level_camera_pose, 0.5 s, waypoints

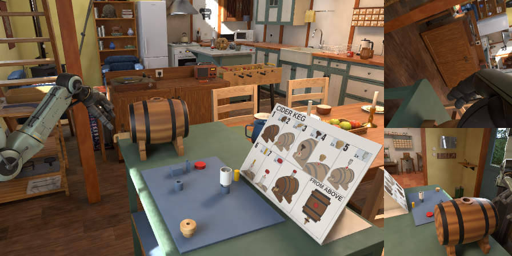R -356 412 1173, 56 81 15, -25 -1 97, 115, tips 19 -13 148, 30 125 149, 8 121 150, -13 48 79. Camera 569, 0 36 93, 100 1 0
R411603543556581515475499597115t500500500i500500500m500500500r500500500

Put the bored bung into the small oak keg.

R415602531554583510491494599095t500511501i501486501m500488500
